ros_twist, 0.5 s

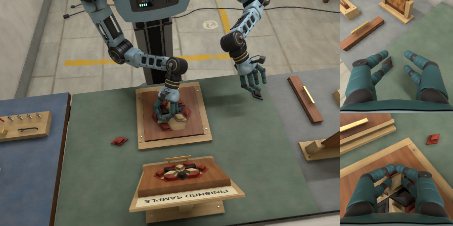R 492 -69 877, 57 -43 -70, -60 -80 0, 0, tips 19 -10 128, 19 6 127, -19 18 131, -19 -18 131. L 467 352 922, 58 44 -68, 61 -79 0, 32, tips 19 24 131, 19 -24 131, -19 -24 131, -19 25 131. Base. Camera 910 -106 1653, -48 8 -87, 23 97 -4

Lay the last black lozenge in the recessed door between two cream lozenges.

right_twist: {linear: {x: 0.000, y: 0.000, z: 0.000}, angular: {x: 0.00, y: 0.00, z: 0.00}}
right_gripper: {position: 0.000}
right_thumb: {thumb_x: 0.000, thumb_y: 0.000, thumb_z: 0.000}
right_index: {index_x: 0.000, index_y: 0.000, index_z: 0.000}
right_middle: {middle_x: 0.000, middle_y: 0.000, middle_z: 0.000}
right_ring: {ring_x: 0.000, ring_y: 0.000, ring_z: 0.000}
left_twist: {linear: {x: -0.007, y: 0.061, z: -0.062}, angular: {x: -0.01, y: 0.01, z: 0.33}}
left_gripper: {position: 0.032}
left_thumb: {thumb_x: 0.000, thumb_y: 0.000, thumb_z: 0.000}
left_index: {index_x: 0.000, index_y: 0.000, index_z: 0.000}
left_middle: {middle_x: 0.000, middle_y: 0.000, middle_z: 0.000}
left_ring: {ring_x: 0.000, ring_y: 0.000, ring_z: 0.000}
cmd_vel: {linear: {x: 0.000, y: 0.000}, angular: {z: 0.000}}
